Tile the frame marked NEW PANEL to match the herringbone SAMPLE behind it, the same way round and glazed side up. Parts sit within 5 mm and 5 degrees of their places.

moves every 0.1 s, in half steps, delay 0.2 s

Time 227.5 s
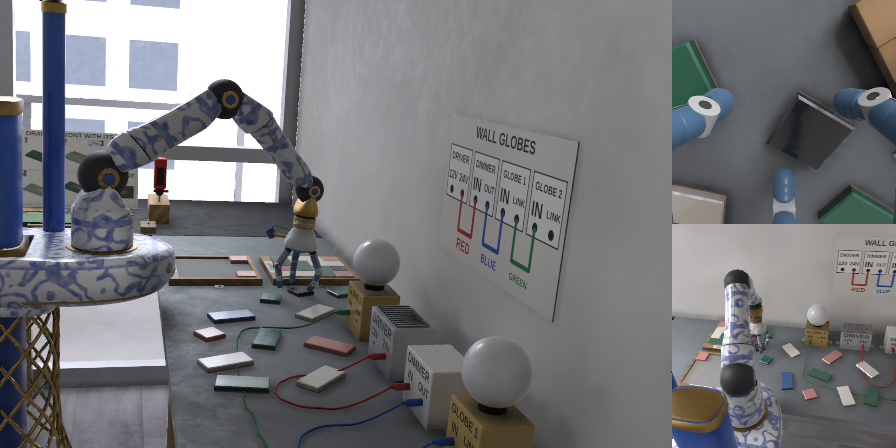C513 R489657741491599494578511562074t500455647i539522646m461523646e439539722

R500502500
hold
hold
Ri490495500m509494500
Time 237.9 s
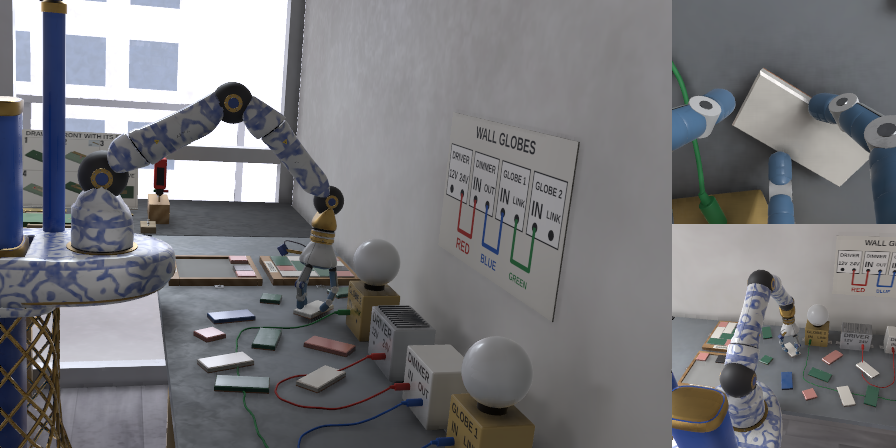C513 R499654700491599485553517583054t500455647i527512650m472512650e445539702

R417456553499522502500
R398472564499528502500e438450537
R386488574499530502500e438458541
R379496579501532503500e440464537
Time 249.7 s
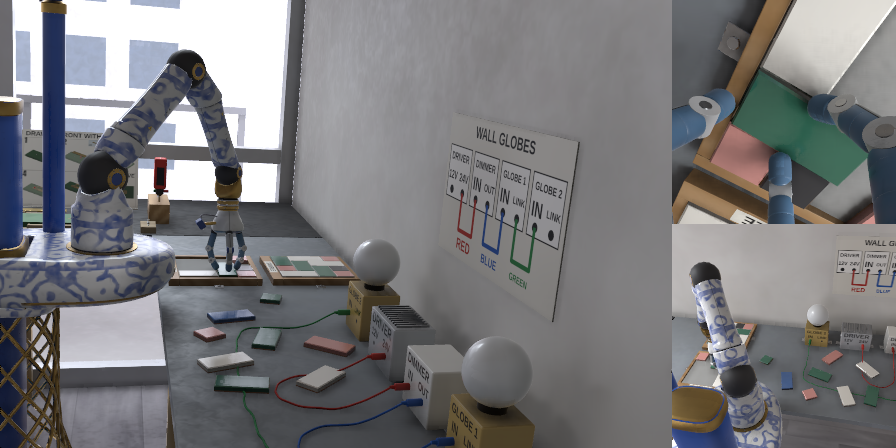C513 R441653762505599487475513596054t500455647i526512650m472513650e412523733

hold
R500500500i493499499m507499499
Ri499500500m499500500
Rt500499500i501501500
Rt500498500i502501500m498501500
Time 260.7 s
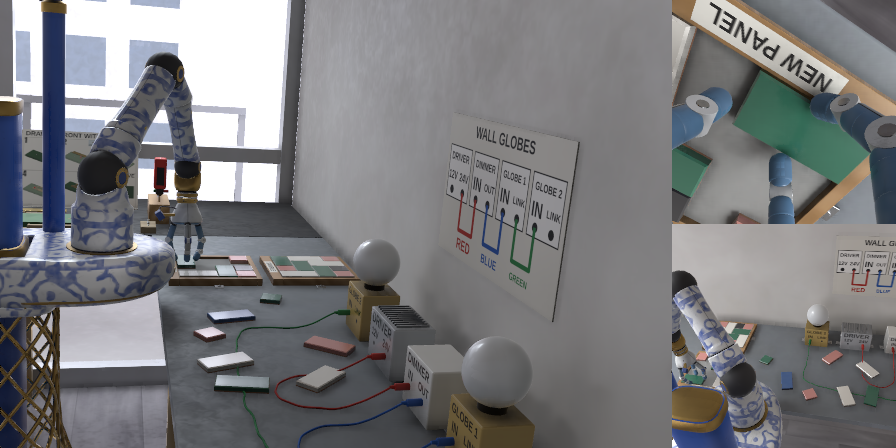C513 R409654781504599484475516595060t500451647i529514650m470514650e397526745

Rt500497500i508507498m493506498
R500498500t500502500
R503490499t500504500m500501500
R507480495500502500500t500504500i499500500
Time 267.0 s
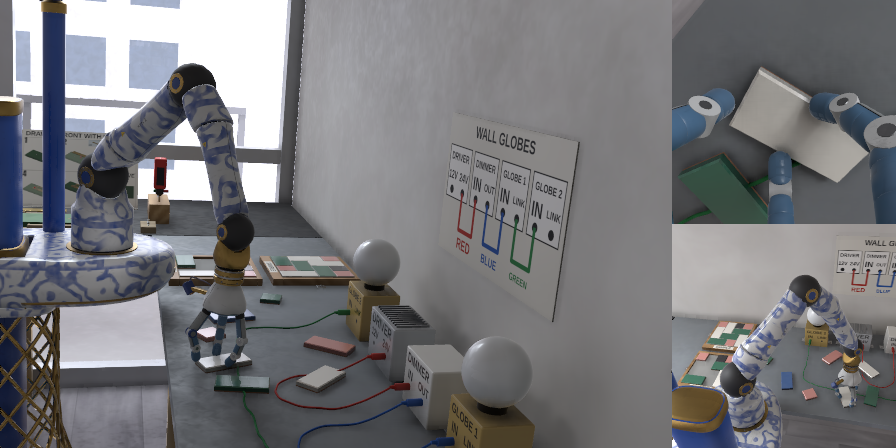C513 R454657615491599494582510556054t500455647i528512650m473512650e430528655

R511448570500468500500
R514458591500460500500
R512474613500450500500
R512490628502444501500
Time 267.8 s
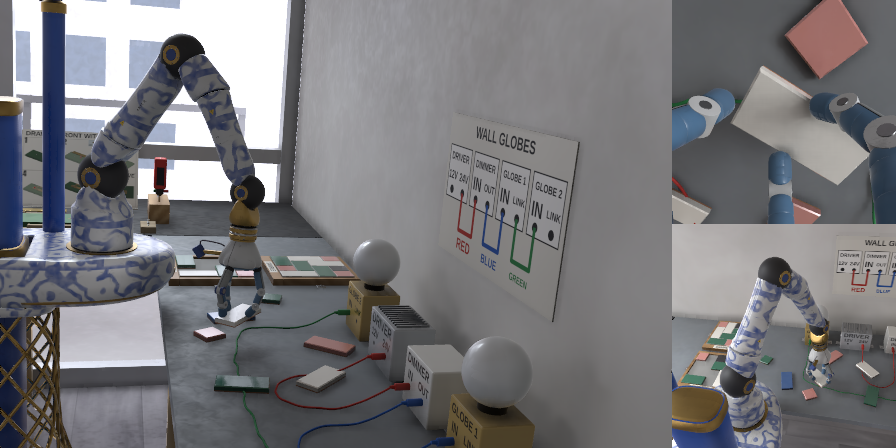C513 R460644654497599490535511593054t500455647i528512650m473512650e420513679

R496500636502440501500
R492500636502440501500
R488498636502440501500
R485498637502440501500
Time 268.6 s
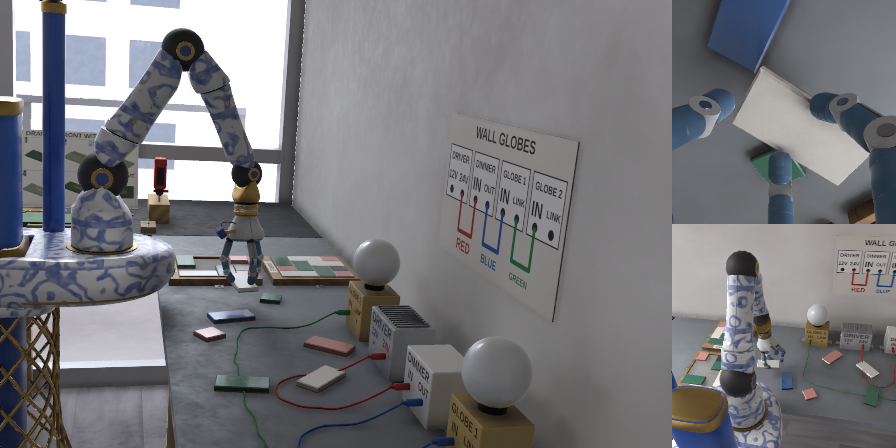C513 R457644714506599490447511584054t500455647i528512650m473512650e416511703

R465500636502440501500e495514551
R461500636502440501500
R454498636502440501500
R450498636502440501500
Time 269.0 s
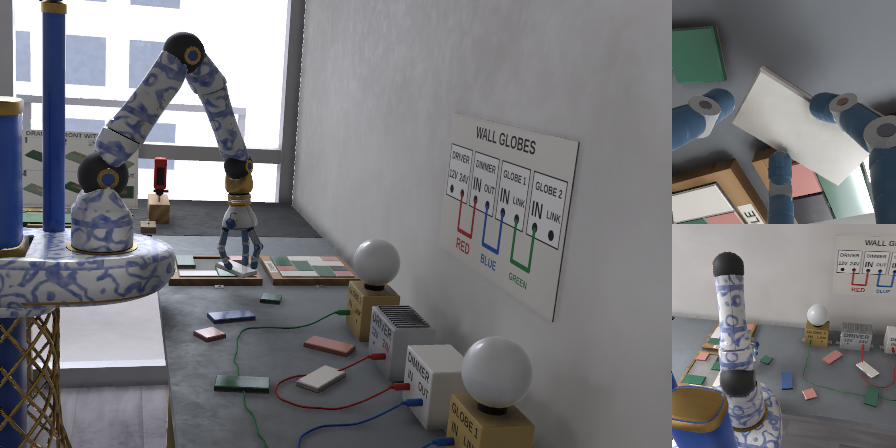C513 R451644744509599494415511552054t500455647i528512651m473512650e415515715

R446502634504440502500
R444506630504442502500
R446510616503448499500
R450514598503456499500
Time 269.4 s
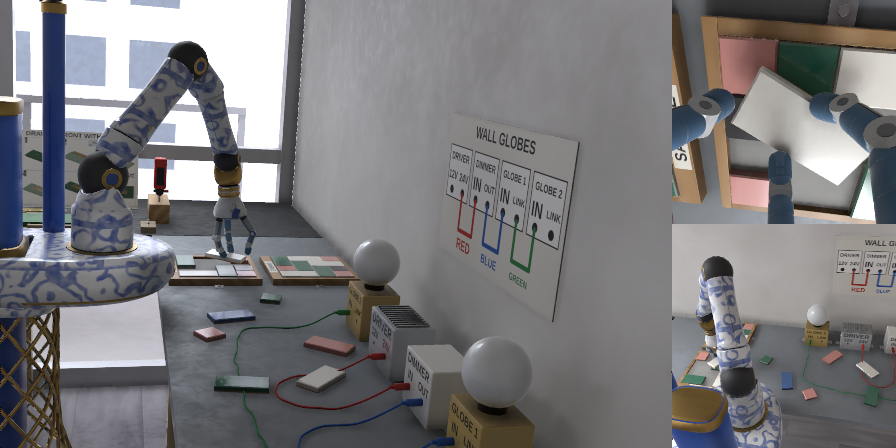C513 R440644774510599499401510509054t500455647i528512651m473512650e416521727

R462514575502466501500
R472514553502476501500
R483512530503486499500
R491508514503494499500
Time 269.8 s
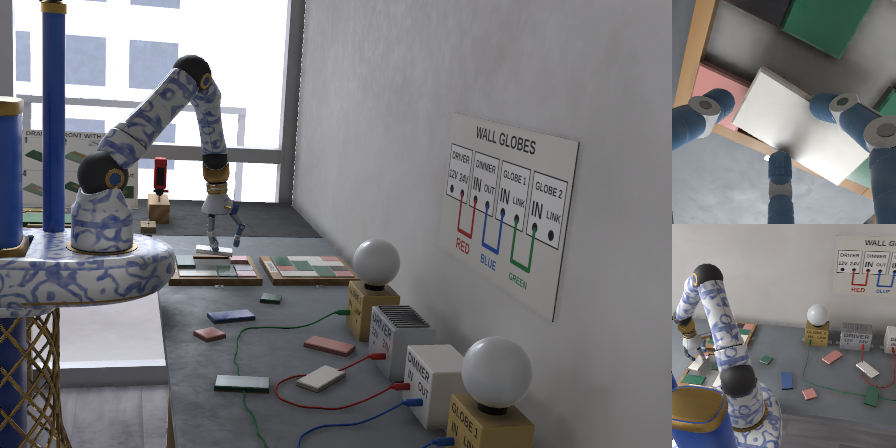C513 R431646793510599501402510481054t500455647i528512651m473512650e416527735

R498502504502498501500
hold
hold
hold
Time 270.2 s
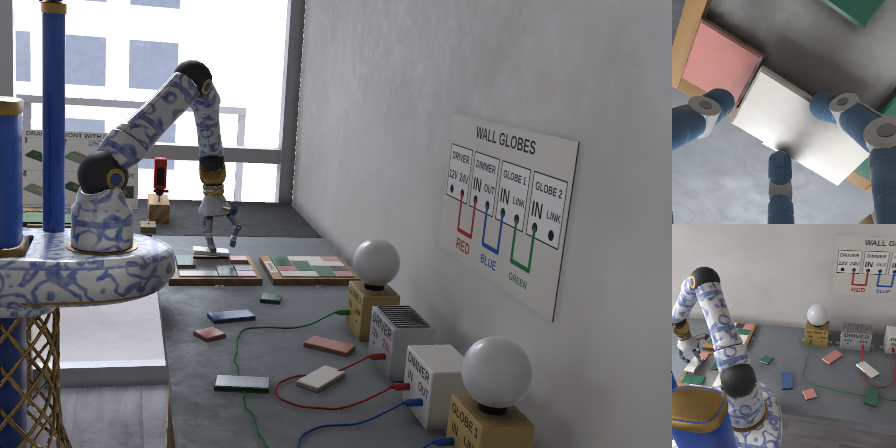C513 R429648797510599503404510474054t500455647i528512651m473512650e416529737

R501504494500500491500
R502512492499500484500
R500516496500498487500
R499518497
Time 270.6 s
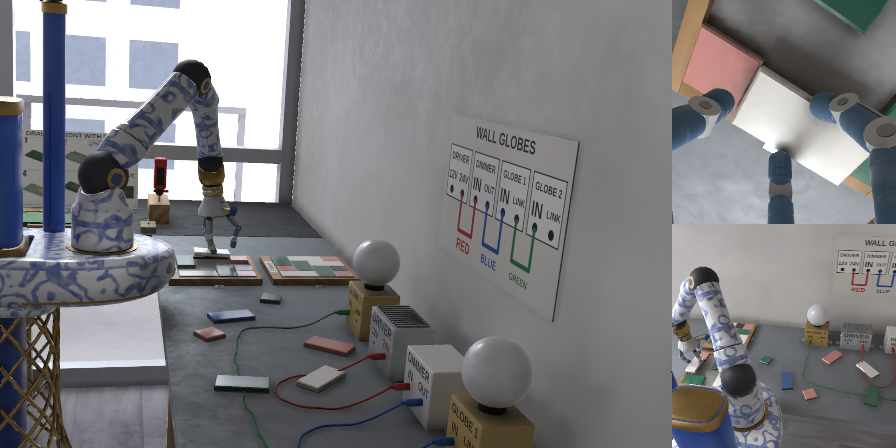C513 R429650796516599503405516474054t500455647i528512651m473512650e413529739

R500516500
R499512502
hold
hold
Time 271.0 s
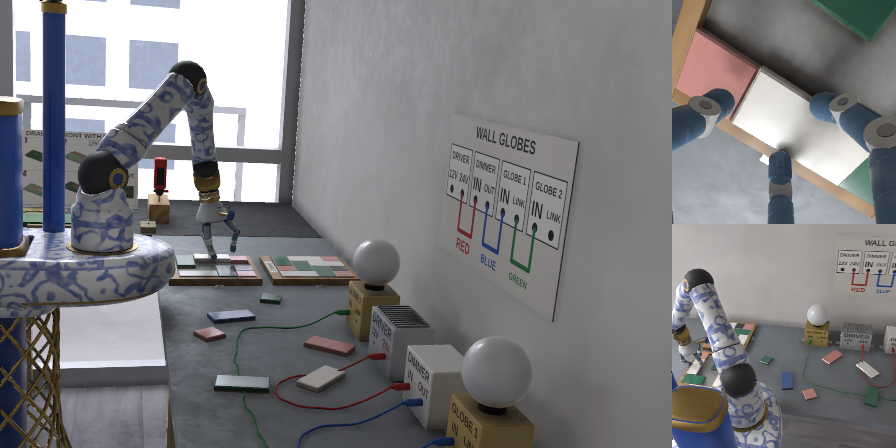C513 R429653796518598503405518473054t500455647i528512651m473512650e412530741

hold
R499500502i493499498m507499498
Ri499500500m500500501
Rt500499500i501501500m499501500
Rt500498500i502501500m498501500
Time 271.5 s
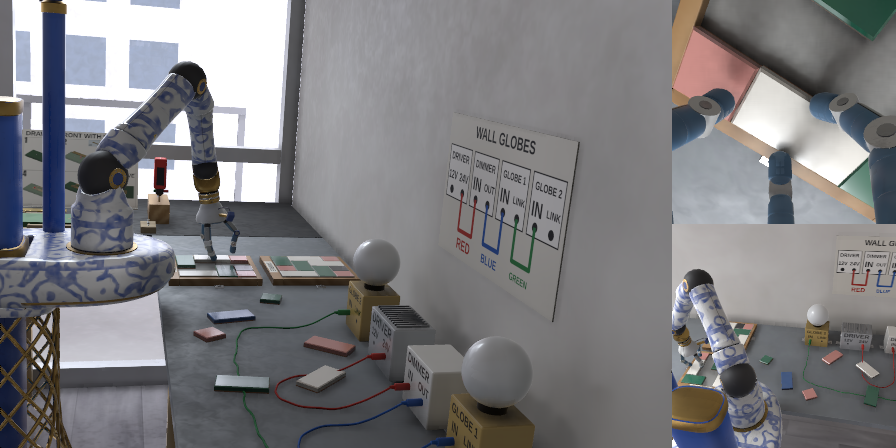C513 R429654797518598503405518473054t500455647i528512650m473512650e412530742

Rt500497500i503502499m498502499
Rt500492500i507506498m493506498
Rt500489500i511509497m487510497
Rt500493500m489508498
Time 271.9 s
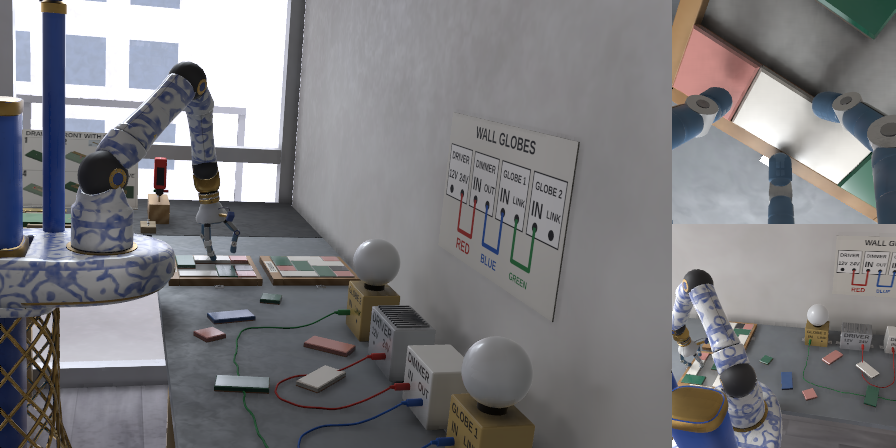C513 R429654797518598503405518473062t500451647i531515650m470515649e412530742

Rt500499500m494505498
R500498500t500503500i502502499m499502499
R501490498500502500500t500504499i500501499
R502480492500504500500t500504500
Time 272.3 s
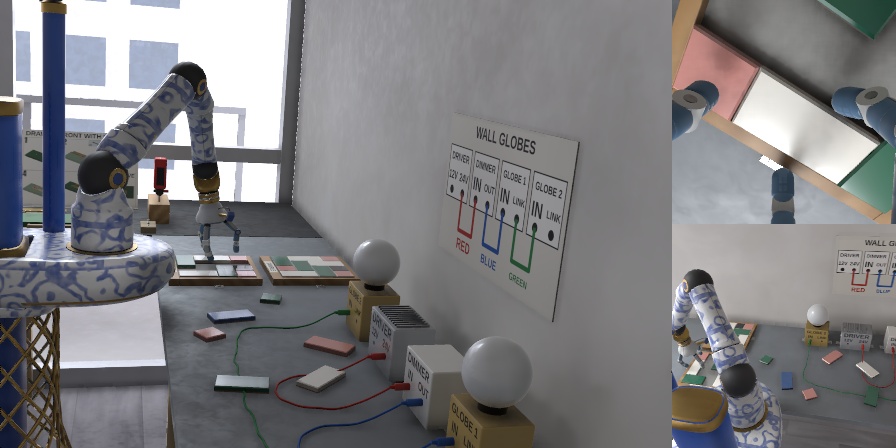C513 R429654797518598503405518473081t500445647i540522647m460522647e412530742

R510470474500508500500t500504500
R519462456500516500500t500504500
R529462430499524502500t500505500
R541470406499532502500t500505500
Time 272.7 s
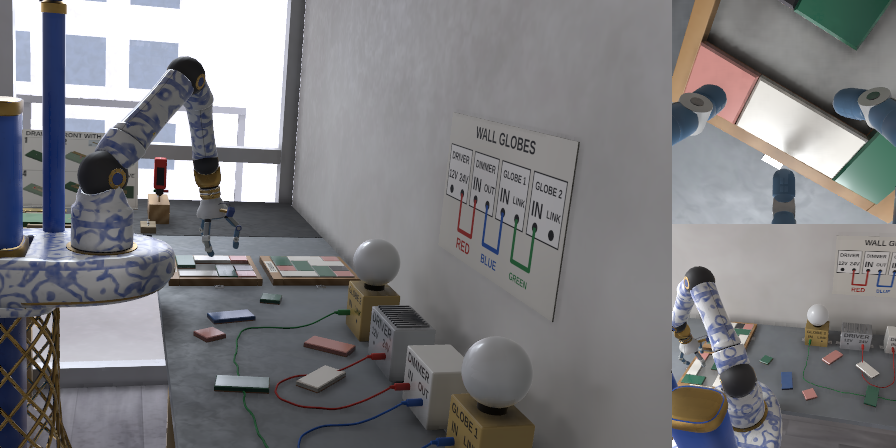C513 R431648791518598502404518480077t500450647i539523647m461523647e411525737

R551482385499540502500t500503500
R556492371499546502500e500466445
R557498363499548502500
R558500361499548502500
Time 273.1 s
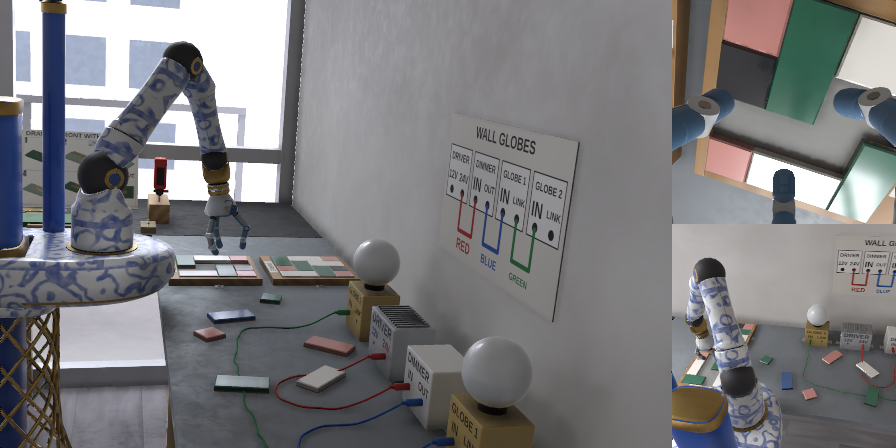C513 R441643767517599498402517508075t500455647i539523647m461523647e411516724

R558500361499548502500
R555500362499548502500
R555500364499548502500
R555500362499548502500
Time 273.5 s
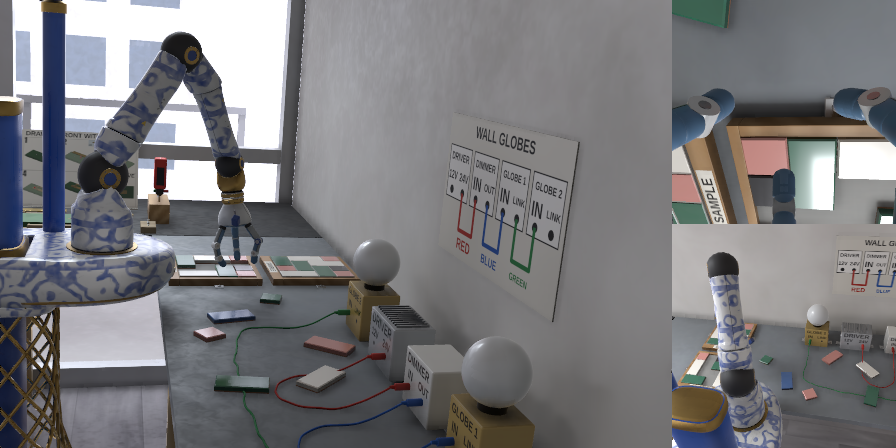C513 R451643741514599494409516539075t500455647i539523647m461523647e413513714

R557500363499548502500
R555500364499548502500
R554500366500548500500
R554500366498548499500
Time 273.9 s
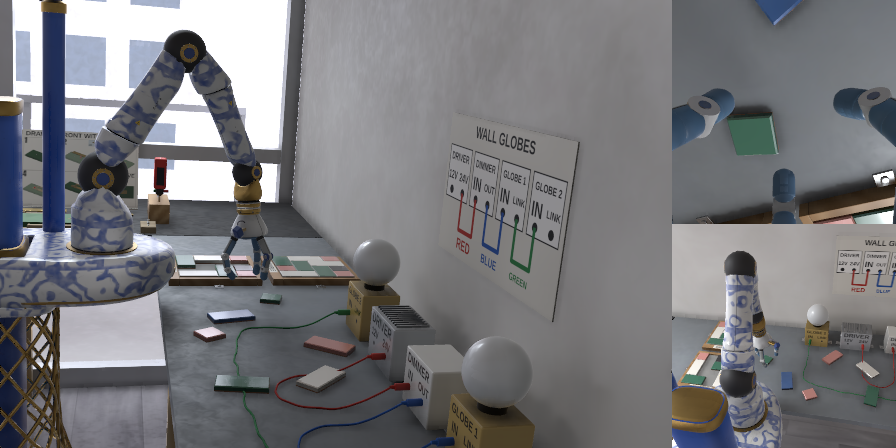C513 R464644707509599490432513572075t500455647i539523647m461523647e419512697

R555500364498548499500
R555500364500548500500e529520450
R552498365500548500500
R551498367500548500500
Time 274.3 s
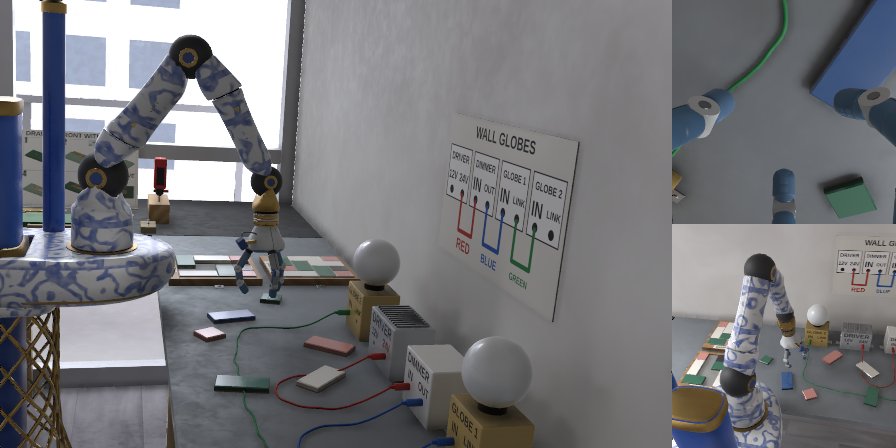C513 R475644677504599488462513592075t500455647i539523647m461523647e425516685

R553500368500546500500
R553502368501546498500
R553500368499548497500
R552500370499548497500
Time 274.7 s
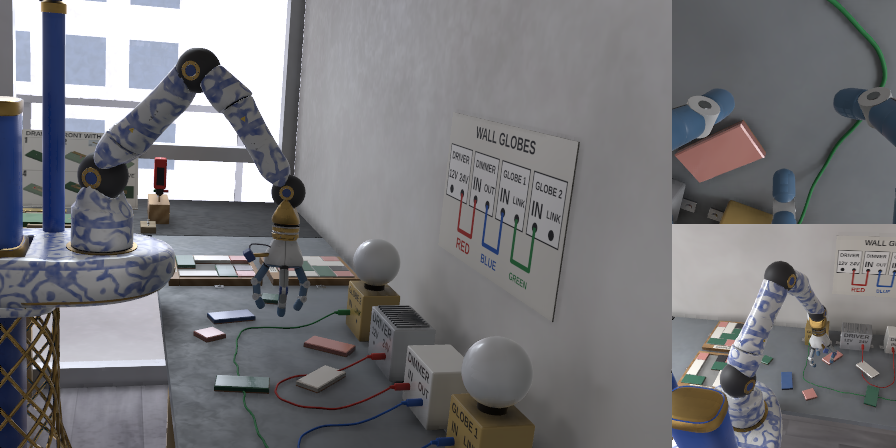C513 R485644647499599489497511599075t500455647i539523647m461523647e432523671

R551506371501548498500
R551514371501546498500
R547524385499542497500
R540532404499536497500
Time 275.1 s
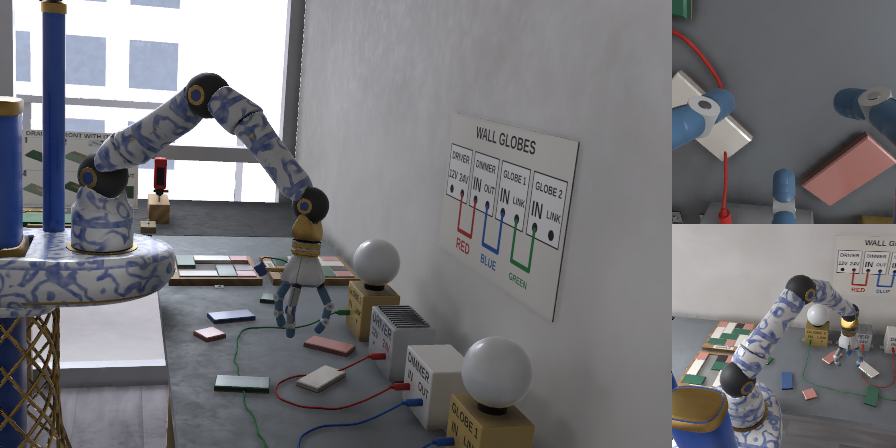C513 R496645619495599491532511594075t500455647i539523647m461523647e440538658

R531534426499528497500
R523532449499520497500
R514526471
R506518487498504499500
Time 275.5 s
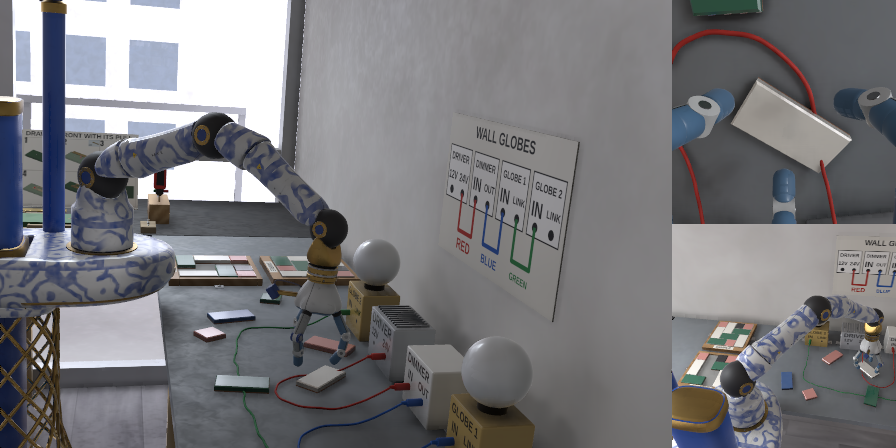C513 R502651603494599492551510585075t500455647i539523647m461523647e444552650

hold
R502502501498500499500
hold
hold
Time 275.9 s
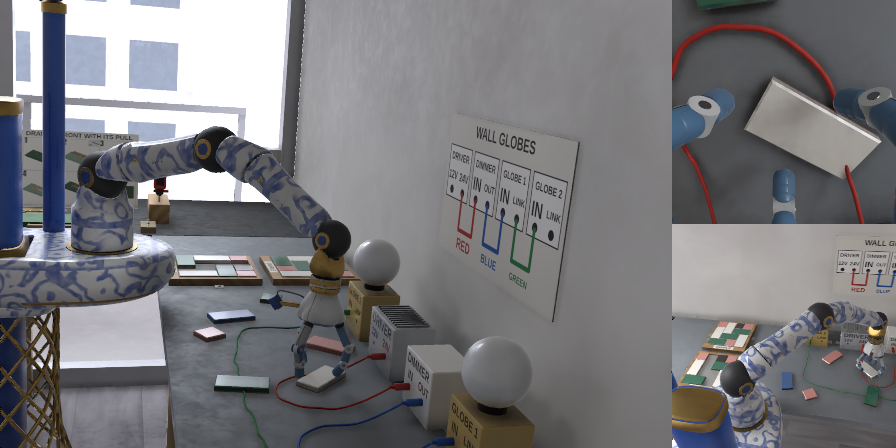C513 R503654600494599492554511583075t500455647i539523647m461523647e445559647

R503508504
R506516505500498500500
R507518503
R505514503501498498500
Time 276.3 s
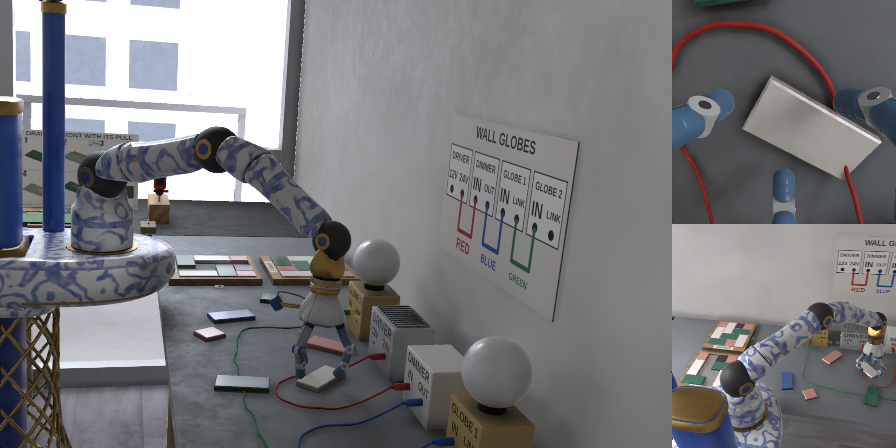C513 R503655600494599491554511584075t500455647i539523647m461523647e446559648

hold
R502502501
hold
hold
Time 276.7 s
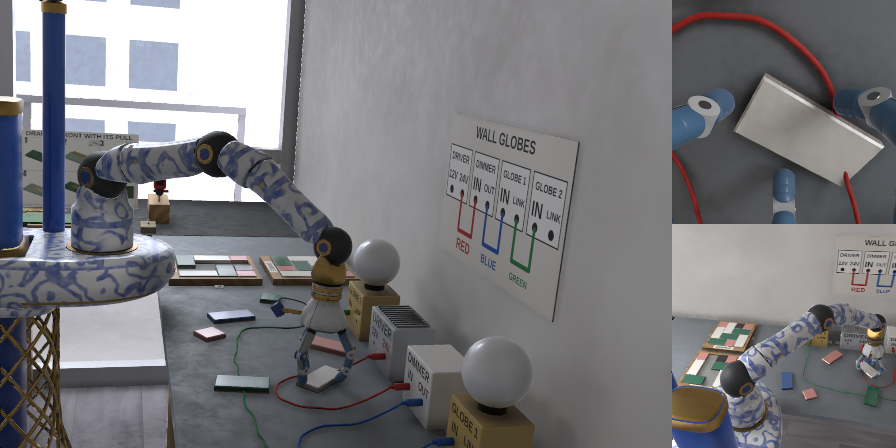C513 R505658601495599491553510584075t500455647i539523647m461523647e446562647

Ri492495500m508495500
Ri493496503m507496503
Ri493496503m507496503
Ri492496501m508495501
Ri489494499m511494499
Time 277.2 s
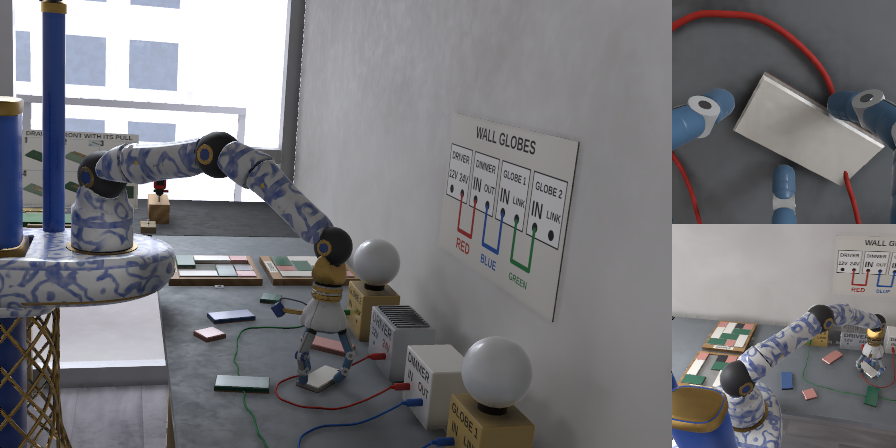C513 R505658601495599491553510584067t500455647i535520647m466520648e446562647

Ri489494499m511494499
Ri490494499m512494498
Ri488495499m513495498
Ri487496498m513496497
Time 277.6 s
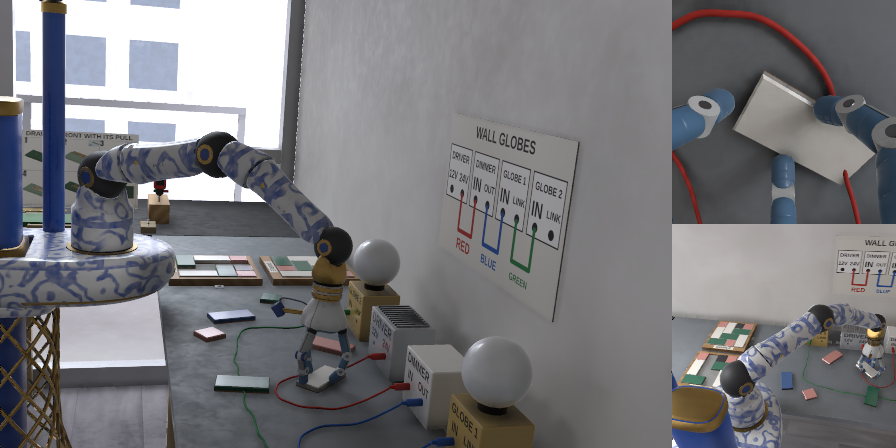C513 R505658601495600491553510584056t500455647i528515649m472514650e446562647

Rm513497497
R498502499
hold
R498500499
R497490501497498501500
R497476507498496499500
R493458523500492500500
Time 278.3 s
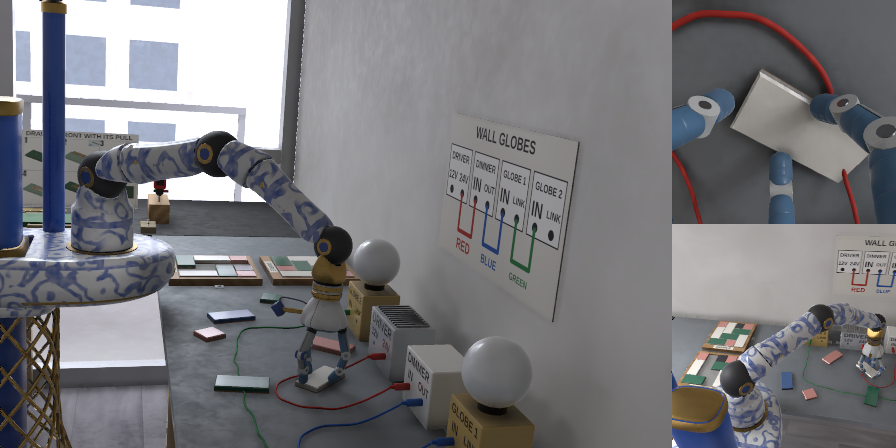C513 R504657601495599492553510584055t500455647i527513651m472513650e446561648

R487446540500484500500
R478448563500476500500
R471458584502468501500
R466474603501460503500
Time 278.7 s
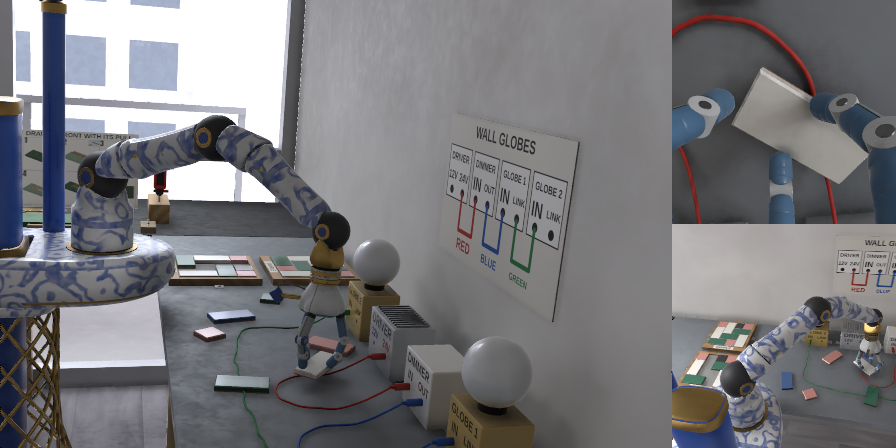C513 R502648607496599490545511589054t500455647i528513651m473513650e443546653

R461490617501456503500
R458498624501454503500
R458498624502452501500e472446558
R458498624502452501500e472452558
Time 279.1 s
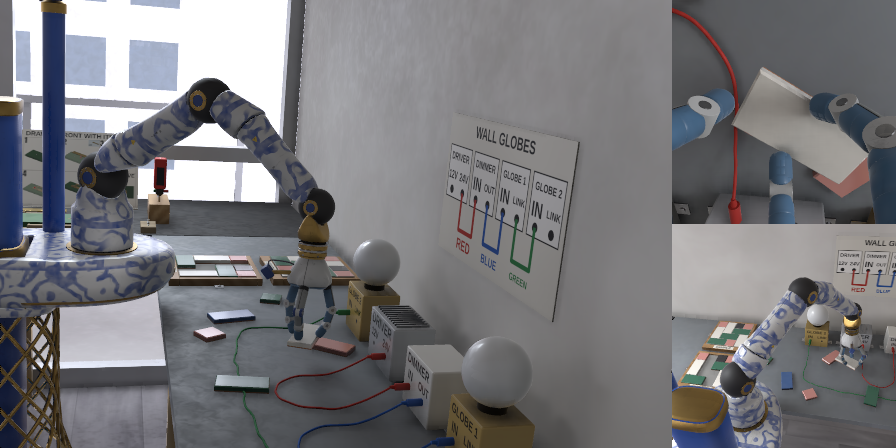C513 R495644630499599489516511598054t500455647i528512651m473513650e436530664

R457500626501452503500e473460551
R457500626501452503500
R457498626501452503500
R457498626502452501500
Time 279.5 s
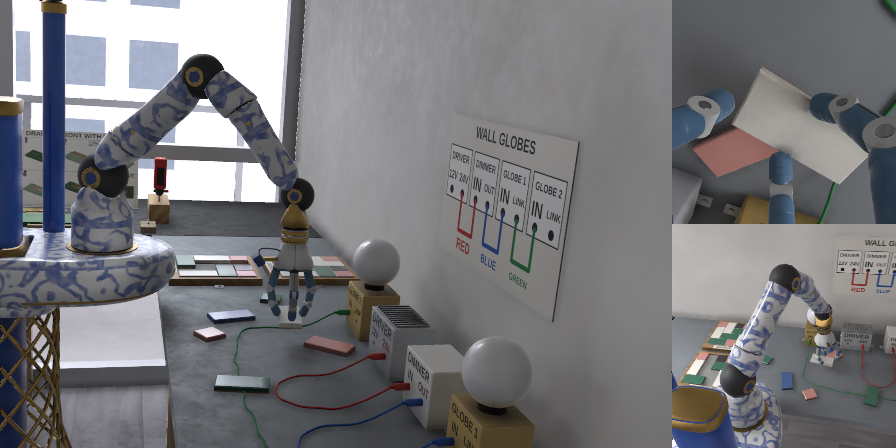C513 R487644658502599489480511597054t500455647i528512651m473513650e431521677

R456500628502454501500
R458500628501454503500
R458500628501452503500
R456500628502452501500
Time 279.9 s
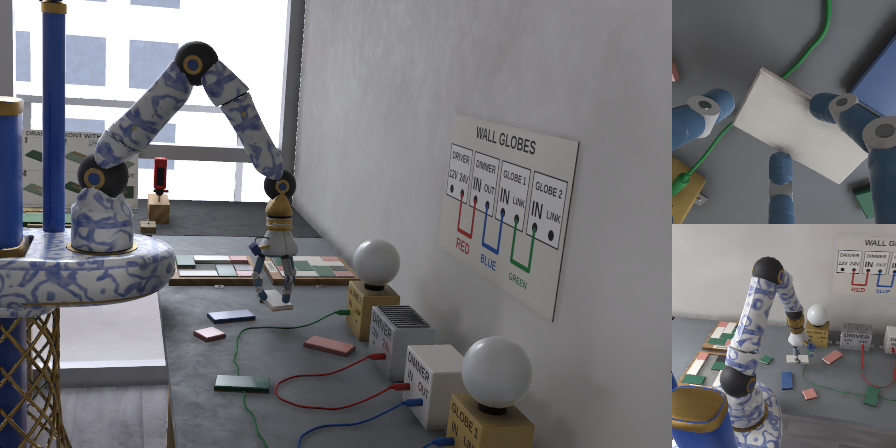C513 R478644686505599491447511584054t500455647i528512651m473513650e426516688

R455500629502454501500
R455500629502454501500
R456500628502452501500
R453500629502452501500
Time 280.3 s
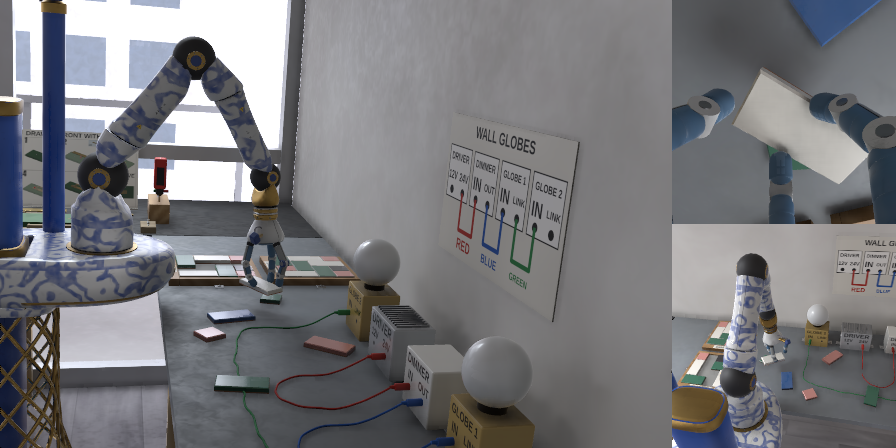C513 R469644714508599493421510560054t500455647i528512651m473513650e423515699

R453498630502452501500
R453500630502452501500e495514557
R453500629501452503500
R453502630502454501500
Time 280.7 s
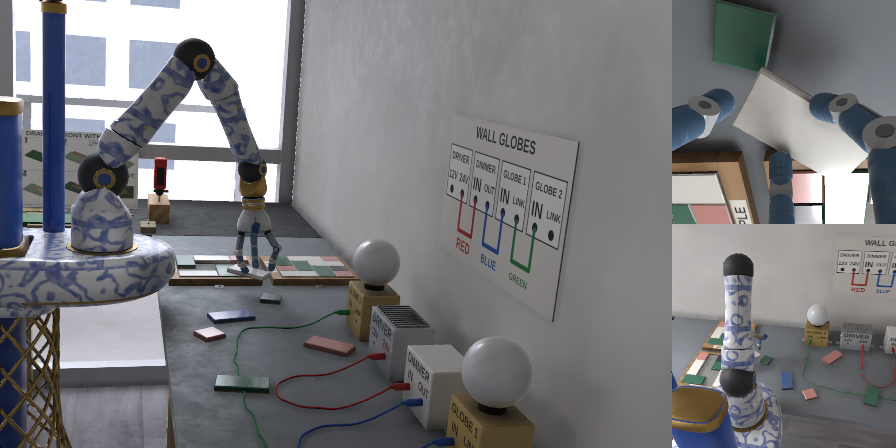C513 R461644740509599496406510532054t500455647i528512651m473513650e422516708

R454506627502454501500
R456510614502458501500
R462514597502464501500
R473516574502472501500
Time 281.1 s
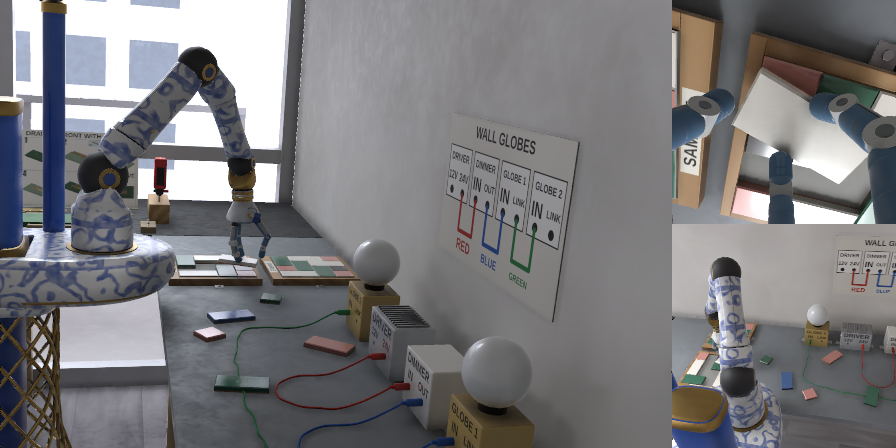C513 R450646771509600499401509493054t500455647i528512651m473513650e422524724

R481514553503482499500
R491510529503490499500
R495506511
R498502504502498501500
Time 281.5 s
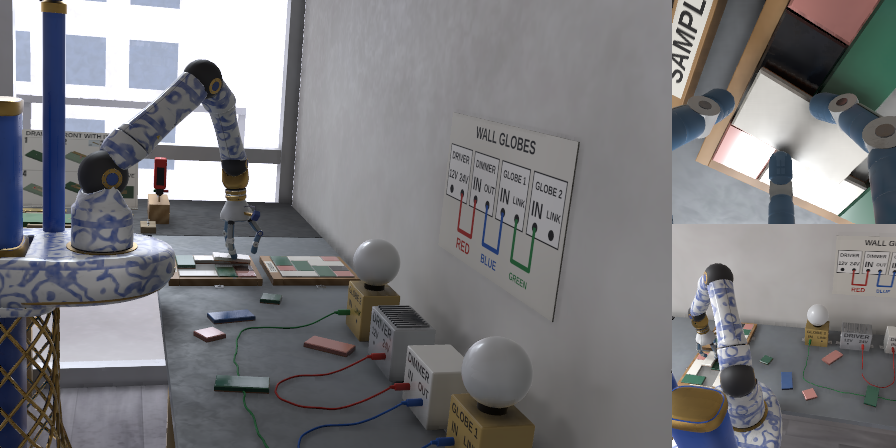C513 R445649786509600501404509475054t500455647i528512651m473513650e423529731

hold
R501500498
hold
hold
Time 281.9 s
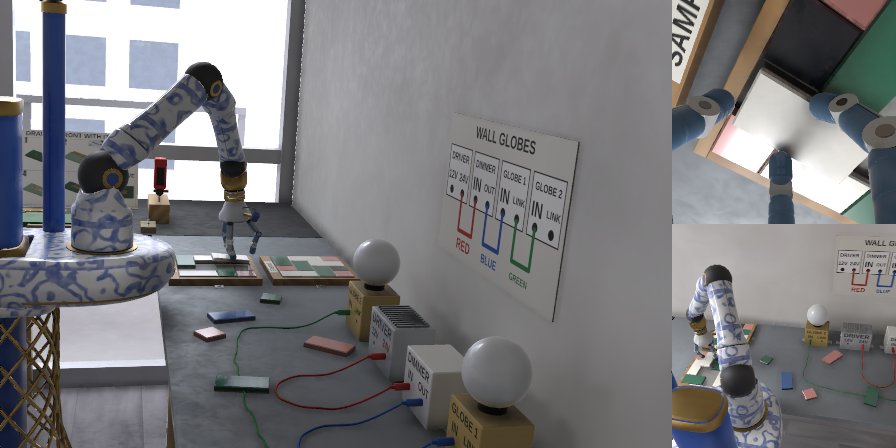C513 R444650787509600502404509473054t500455647i528512651m473513650e424529731

hold
R500500500501502494500
R502502501502502487500
R500508500501502489500
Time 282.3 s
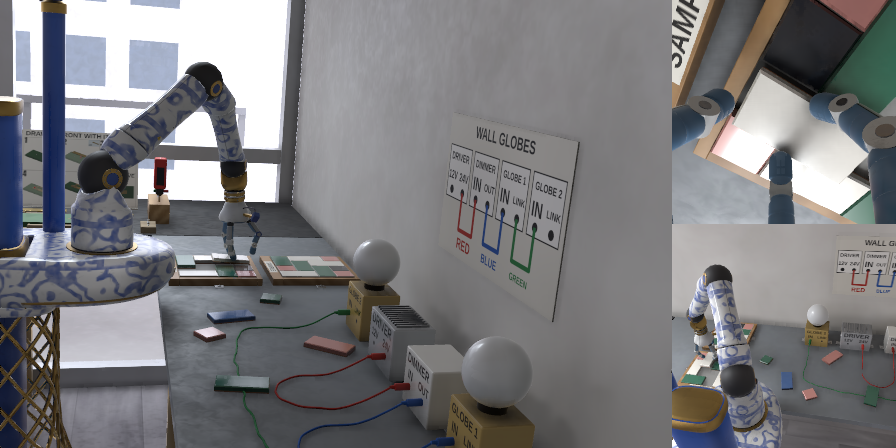C513 R445650787510599502404511474054t500455647i528512651m473513650e423529731

R500516500
R503514499
R504508502
hold
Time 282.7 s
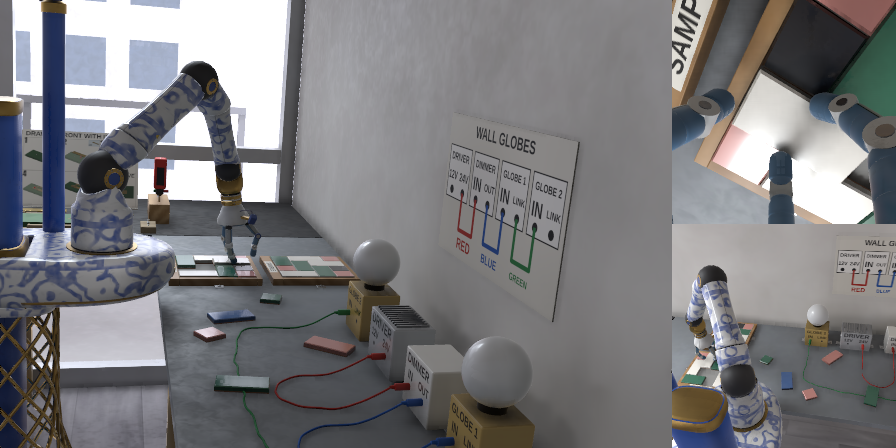C513 R445653787515599502404515475054t500455647i528512651m473513650e421530734

hold
hold
R498500499i494499499m506499499
Ri500501500m499500500
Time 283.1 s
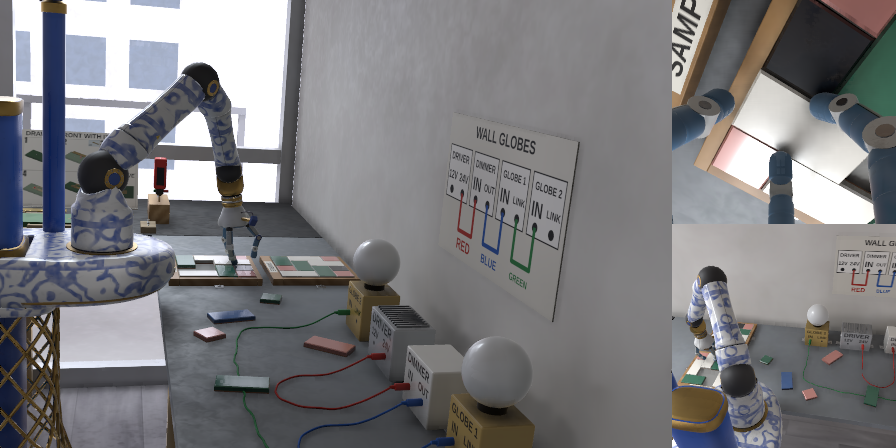C513 R445653787515599502404515475054t500455647i528512651m473513650e421530734

R498500499t500499500i501501500m499501500
Rt500498500i502501500m498501500
Rt500495500i504502499m496503499
Rt500495500i504503499m495503499
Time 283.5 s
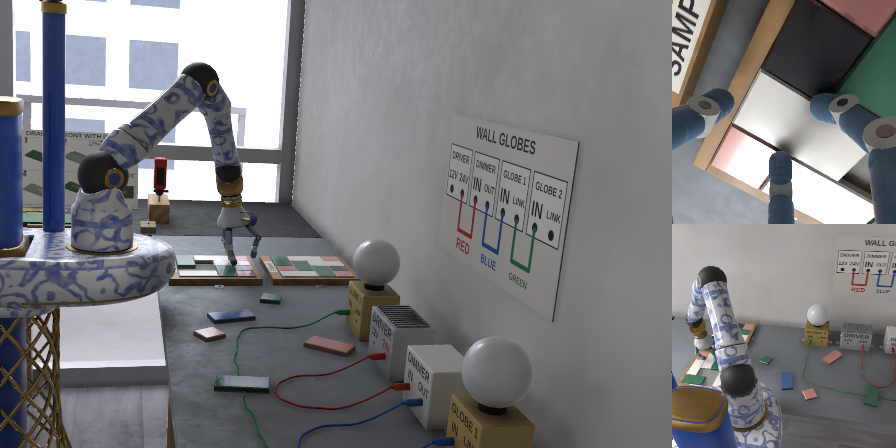C513 R445653787515599503404515475055t500454647i528513651m473513650e421530734

Rt500491500i509507497m489508497
Rt500492500i511509497m488509497
Rt500496500i510509497m491508498
Rt500501500i505504498m497504499
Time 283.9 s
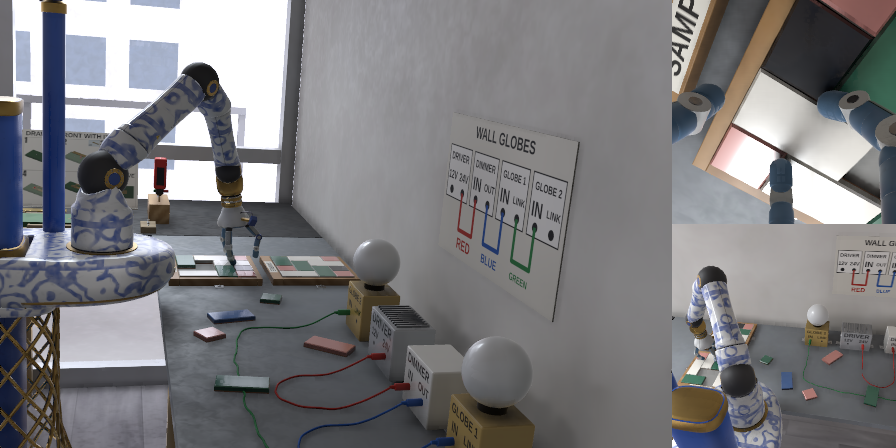C513 R445653787515599502404515475076t500445647i536519648m463519647e421530735

R501492498500502500500t500503500i501501499m500501500
R505482494500506500500t500504500i499499500m501499500
R514470480500516500500t500504500
R524462465500528500500t500504500
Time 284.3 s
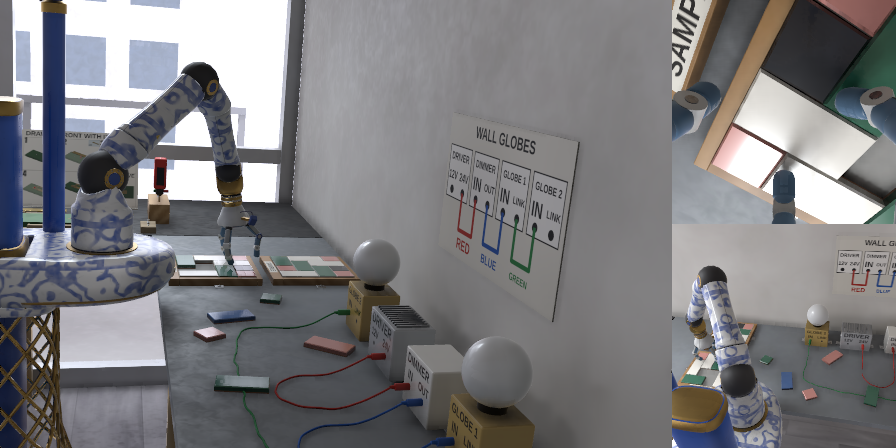C513 R445652787515599502404515477081t500446647i540523646m460523647e420529734

R536464444498546499500t500504500i499500500m501500500
R546472429498562499500t500505500
R551482413499574497500t500505500
R551492398499584497500
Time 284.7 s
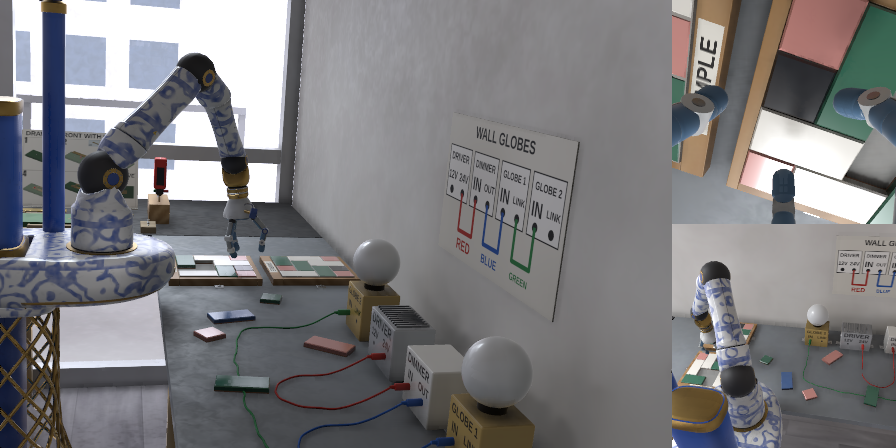C513 R451645777516599498401516503077t500451647i539523647m460523647e419524729

R547498394498590499500
R540500395496590498500e501492485
R533500396496590498500e500492487
R527498398496590498500
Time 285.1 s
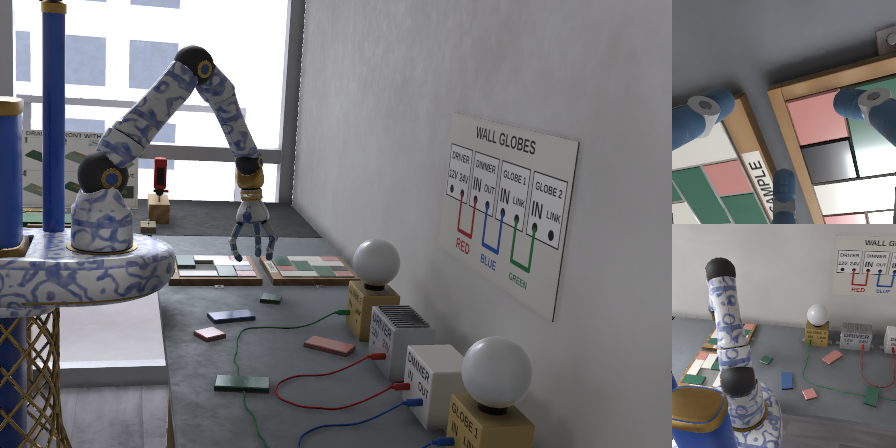C513 R461644755513599489423517561074t500455647i539523647m461523647e419520722

R520498399496590498500
R513500400496590500500
R506500401497590501500
R500498402497590501500
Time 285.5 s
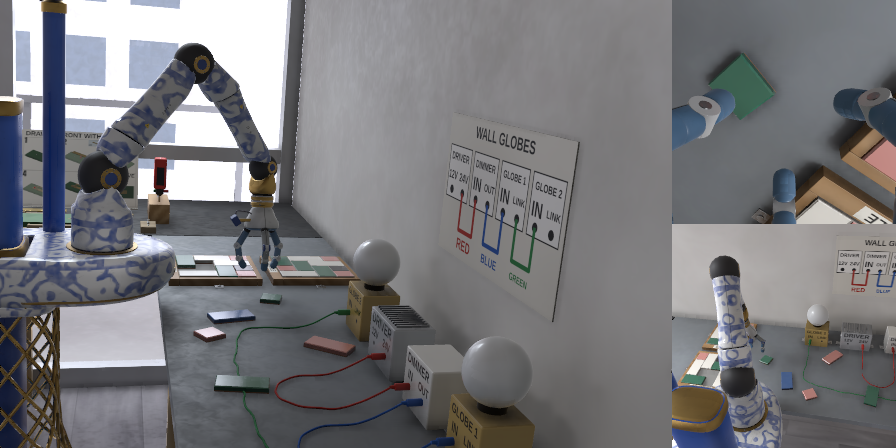C513 R466643733503598482479519596074t500455647i539523647m461523647e420519718

R495498404496590500500
R490498406496590500500
R485500406497590501500
R483500407497590501500
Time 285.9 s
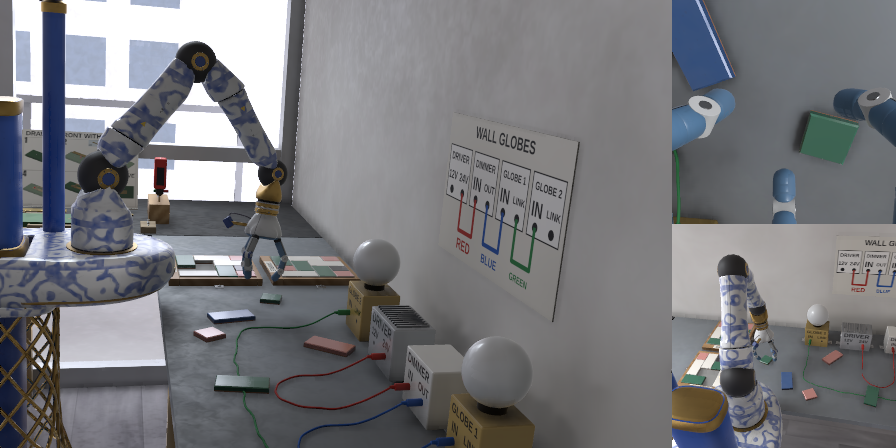C513 R464643709489598483552521583074t500455647i539523647m461523647e422517710

R477498409498588504500
R473498409499588502500
R467500408499590502500
R461500410498590504500
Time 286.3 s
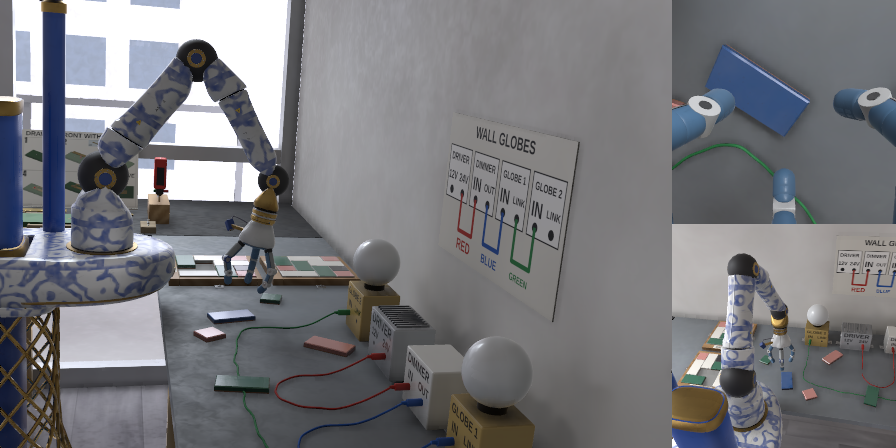C513 R458643689479598494593522531074t500455647i539523647m461523647e424516701

R459504411498588504500e506500461
R456512412499586502500
R457520419499578502500
R461528428499568502500
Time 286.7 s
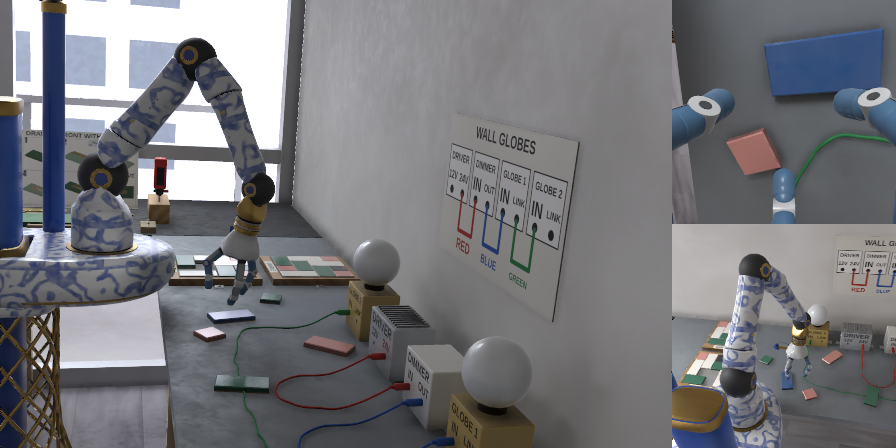C513 R450644673478597506594523474074t500455647i539523647m461523647e425516694

R469530445499552502500
R476530462500536500500
R485524480500520500500
R494516490500508500500
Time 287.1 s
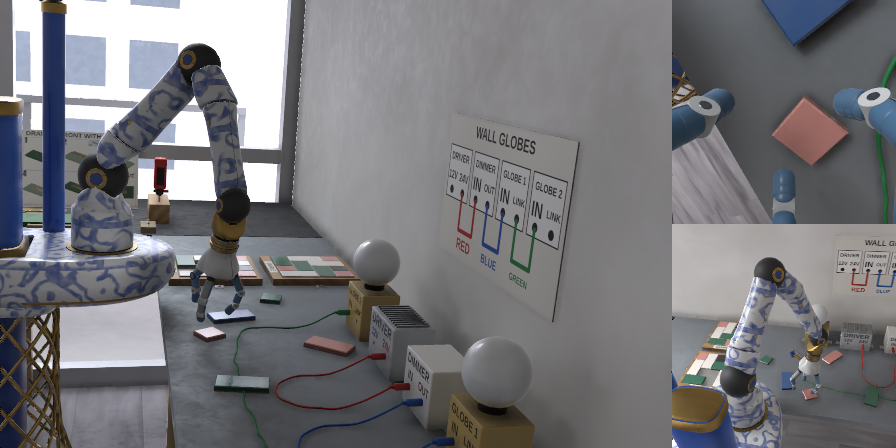C513 R442650659482597516572524434074t500455647i539523647m461523647e428519683

R499508497
hold
R500500500498500499500
hold
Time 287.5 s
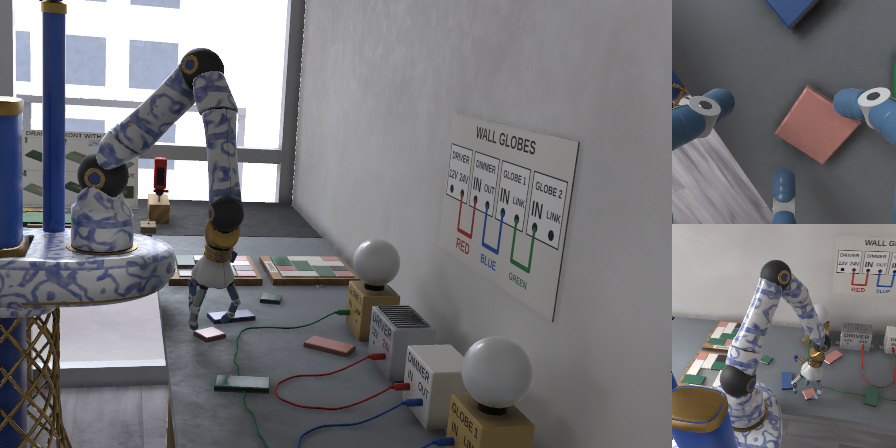C513 R441653657483597518567524430074t500455647i539523647m461523647e431521679

hold
R502508501
R504518500502500501500
R506518501
